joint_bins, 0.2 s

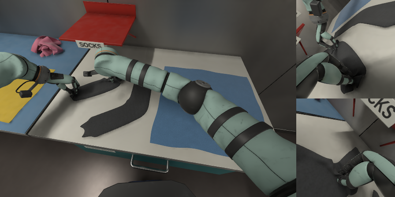R joints 88 4 -58 58 59 -89 95, 614 138 857, 1 9 -100, 100 4 2, 1, tips 13 30 105, 18 43 105, 4 44 105. L joints 53 75 -41 94 126 -68 -28, 541 295 858, 4 -2 -100, -41 91 -4, 0, tips 12 -32 106, 18 -42 105, 3 -41 106. Torso joints 179. Base. Head -3 42. Camera 184 -2 1285, 58 -4 -81, -5 -100 1

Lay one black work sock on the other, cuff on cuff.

131 130 132 133 133 120 130 0 129 139 123 128 121 124 128 125 126 132 132 129 131 132 124 133 0 128 123 126 128 131 126 128 130 127 128 128 128 128 128 128
